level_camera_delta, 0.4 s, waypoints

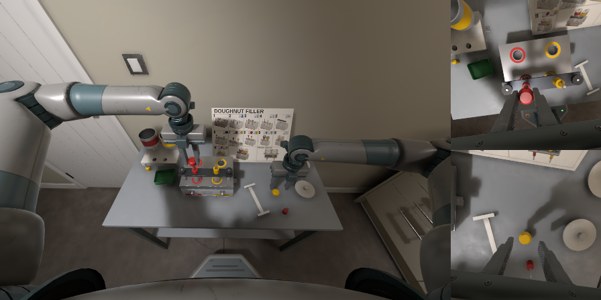R 244 623 323, 0 100 0, 100 0 -1, 56. L -128 466 349, 0 100 0, 100 0 -1, 32. Base. Head 0 49. Camera 703, 0 75 66, 100 0 0

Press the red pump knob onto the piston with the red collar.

R501500500500501500500 L500518500501499499490 B500500500 E499500
